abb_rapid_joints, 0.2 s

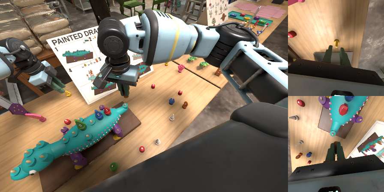R joints 119 24 -82 103 90 -97 -65, 479 -68 133, 0 0 -100, 60 80 0, 7. L joints 127 17 -123 43 -50 72 103, 684 198 61, -2 -21 -98, 100 -8 0, 24. Torso joints 359. Base. Camera 199 -29 472, 56 -24 -80, -39 -92 0
T_ROB_R: MoveAbsJ [118.7,24.0,-82.5,102.6,89.7,-97.1,-64.9], vmax, fine, tool0;
T_ROB_R: g_MoveTo 7.1;
T_ROB_L: MoveAbsJ [127.4,16.7,-122.9,43.3,-49.7,71.6,102.7], vmax, fine, tool0;
T_ROB_L: g_MoveTo 24.1;
Set_torso [358.8];
Set_base [0.0,0.0,0.0];

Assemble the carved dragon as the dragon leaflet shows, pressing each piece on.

T_ROB_R: MoveAbsJ [122.3,17.7,-79.6,100.8,93.7,-100.5,-50.4], vmax, fine, tool0;
T_ROB_R: g_MoveTo 0.1;
T_ROB_L: MoveAbsJ [127.4,16.8,-122.8,43.4,-49.7,71.5,102.7], vmax, fine, tool0;
Set_base [-0.2,0.1,0.0];
